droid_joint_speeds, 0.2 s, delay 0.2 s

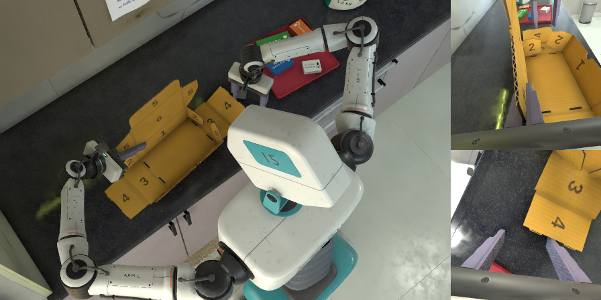R joints 109 55 -118 112 -85 75 -54, 421 -265 26, 0 0 -100, 96 29 0, 84. L joints 87 46 -102 81 -33 54 -81, 530 90 75, 0 -82 -57, -100 -1 1, 3. Torso joints 315. Base. Camera -130 371 1619, 28 -27 -92, -70 -71 0

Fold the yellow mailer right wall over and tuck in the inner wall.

[0.12, -0.32, 0.22, -0.01, 0.25, 0.17, 0.29, 0.35, 0.01, 0.00, 0.00, 0.01, 0.00, 0.00, 0.01, 1.00, -0.001, 0.000, 0.000, 0.00]
